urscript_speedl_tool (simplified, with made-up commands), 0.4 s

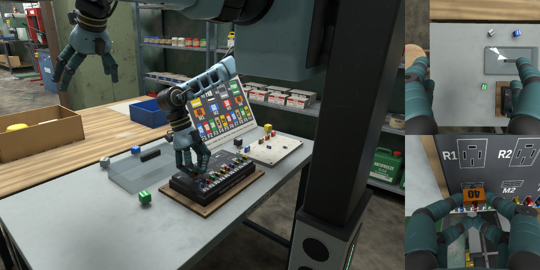R -12 399 686, 33 92 -19, 65 -8 75, 22, tips 18 -17 130, 19 21 131, -19 5 126, -19 -5 126. L -285 124 665, -34 89 30, 67 0 74, 112, tips 19 66 131, 19 -66 131, -19 -66 131, -19 66 131. Base. Camera 491, 0 38 92, 100 0 0

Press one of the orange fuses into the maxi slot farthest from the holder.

right: speedl(in_tool([0.001, 0.000, 0.004, 0.00, 0.00, 0.00]), a=5)
right: rq_move(239)
right: set_thumb([0.000, 0.000, 0.000])
right: set_index([0.000, 0.000, 0.000])
right: set_middle([0.000, 0.000, 0.000])
right: set_ring([0.000, 0.000, 0.000])
left: speedl(in_tool([0.000, 0.000, 0.000, 0.00, 0.00, 0.00]), a=5)
left: rq_move(0)
left: set_thumb([0.000, 0.000, 0.000])
left: set_index([0.000, 0.000, 0.000])
left: set_middle([0.000, 0.000, 0.000])
left: set_ring([0.000, 0.000, 0.000])
set_base([0.000, 0.000, 0.000])
